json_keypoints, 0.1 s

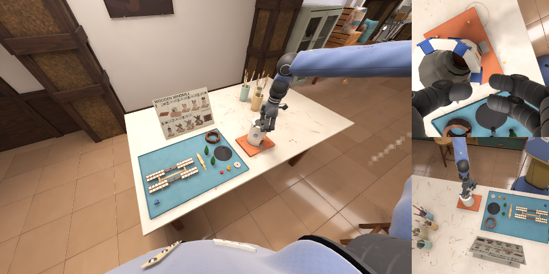R 730 -385 212, 1 0 -100, -100 9 -1, 20, tips 0 -22 159, 15 20 160, -15 20 160. Base. Head -3 47. Camera 136 -12 784, 68 -3 -74, -5 -100 0
{"arm": {"points": [728.8, -385.5, 332.4, 749.3, -386.8, 212.5, 709.8, -383.1, 212.3], "thumb": [0.0, -22.1, 158.6], "index": [15.2, 20.0, 160.2], "middle": [-15.2, 20.1, 159.9]}, "base": [0.0, 0.0, 0.000], "head": [-0.048, 0.821]}

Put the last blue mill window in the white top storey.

{"arm": {"points": [709.1, -349.4, 336.1, 730.0, -350.2, 216.2, 689.3, -347.1, 216.1], "thumb": [0.0, -22.8, 158.8], "index": [15.2, 20.7, 160.2], "middle": [-15.2, 20.7, 159.9]}, "head": [-0.045, 0.821]}
